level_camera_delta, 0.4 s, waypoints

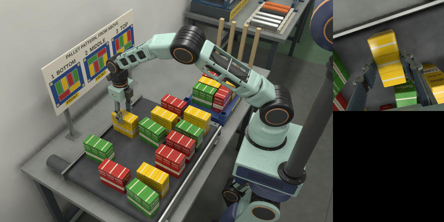R -184 963 986, 0 100 0, 54 0 84, 51. Base. Camera 1065, 0 69 73, 100 0 0

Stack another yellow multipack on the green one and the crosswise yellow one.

R509465525500500500486 B500500500
